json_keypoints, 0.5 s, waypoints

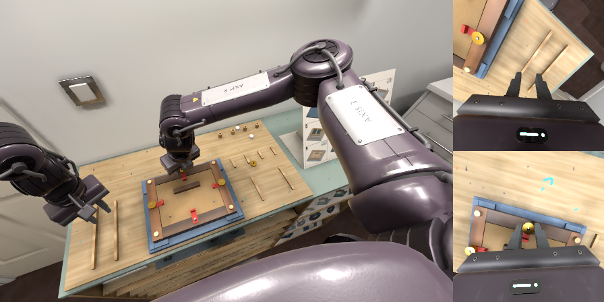R 517 -7 84, 25 9 -96, 34 -94 0, 24. L 426 236 115, 0 0 -100, -51 86 0, 28. Base. Camera 127 -25 632, 58 -22 -78, -35 -94 0
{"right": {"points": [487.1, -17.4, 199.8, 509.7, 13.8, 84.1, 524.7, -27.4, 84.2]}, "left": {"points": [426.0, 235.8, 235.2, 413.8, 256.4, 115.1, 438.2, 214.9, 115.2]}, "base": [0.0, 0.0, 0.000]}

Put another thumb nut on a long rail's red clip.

{"right": {"points": [489.2, -17.2, 197.4, 514.9, 2.4, 81.4, 521.8, -16.4, 81.5]}, "left": {"points": [426.3, 236.6, 235.0, 414.0, 257.2, 115.0, 438.5, 215.7, 115.0]}, "base": [-0.4, 0.5, 0.000]}
